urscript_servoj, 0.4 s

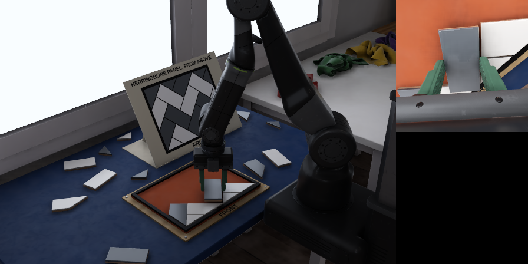R joints -41 38 121 0 21 85, 337 152 46, 0 0 -100, -70 -71 0, 50. Torso joints 492. Base. Camera -539 1053 903, 63 -61 -47, -70 -72 -1
servoj([-0.7100, 0.6565, 2.1111, 0.0001, 0.3715, 1.4904])
rq_move(139)
set_torso([0.492])
set_base([0.000, 0.000, 0.0000])

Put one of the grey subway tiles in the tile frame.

servoj([-0.7052, 0.6571, 2.1130, 0.0000, 0.3691, 1.4856])
rq_move(152)
set_base([0.000, 0.000, -0.0004])
